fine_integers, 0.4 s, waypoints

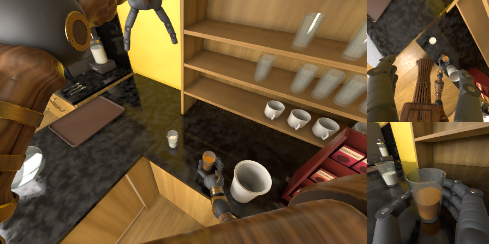R 500 -227 61, 99 -9 -10, -9 -100 0, 56, tips 0 -38 146, 23 37 147, 0 35 146, -23 33 147. L 666 -22 613, 0 0 -100, 0 -100 0, 126, tips 0 76 145, 23 -74 147, 0 -74 147, -23 -74 147. Camera 129 -16 795, 67 -14 -73, -20 -98 0
49966,-22677,6054,22827,-994,20648,5578,0,-3818,14555,2303,3692,14658,0,3529,14648,-2303,3254,14672,66616,-2225,61253,-31411,10,31,12610,0,7575,14485,2303,-7409,14653,0,-7409,14653,-2303,-7409,14653

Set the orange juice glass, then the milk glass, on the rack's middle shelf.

49890,-22709,6102,22866,-987,20601,3726,0,-1609,14016,2303,2071,14451,0,1958,14441,-2303,1627,14352,66653,-2283,61247,-31409,-1,25,12610,0,7575,14485,2303,-7409,14653,0,-7409,14653,-2303,-7409,14653
